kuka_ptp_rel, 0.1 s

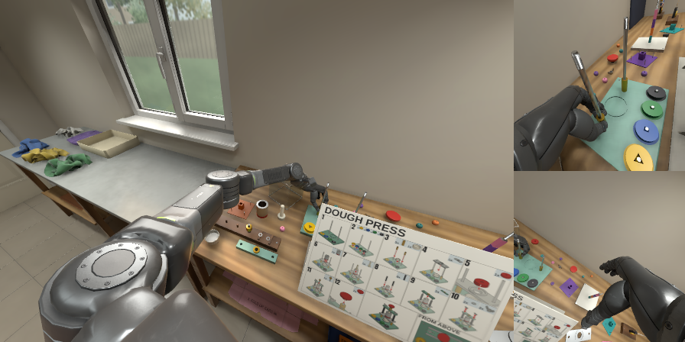R joints 114 31 -77 67 -95 86 -158, 588 -177 497, 0 0 -100, 96 26 0, 96, tips 15 -12 123, 21 106 124, 4 106 125, -13 107 122, -28 104 102. L joints 67 30 -77 48 111 -44 -19, 632 173 66, -15 -40 -91, -91 42 -3, 9, tips 15 -34 124, 24 -56 125, 6 -59 124, -10 -43 56, -22 -42 51. Torso joints 357. Base. Head 40 36. Camera 64 56 645, 61 52 -59, 64 -77 -1

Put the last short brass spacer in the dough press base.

L: GRIP(0.0)
